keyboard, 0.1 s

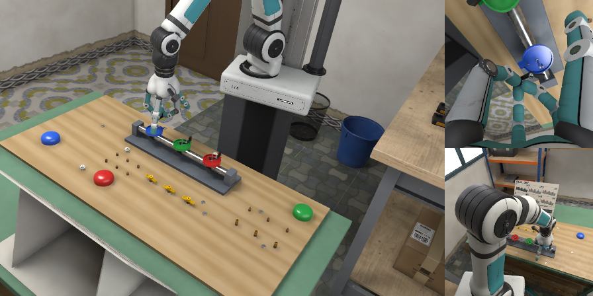R -110 699 1113, 0 100 0, -88 0 47, 4, tips 0 -9 133, 94 -31 143, 7 8 133, -6 7 134, -98 -31 142. Base. Camera 812, 7 58 81, 99 -12 0

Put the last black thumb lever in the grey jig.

> f2 x4
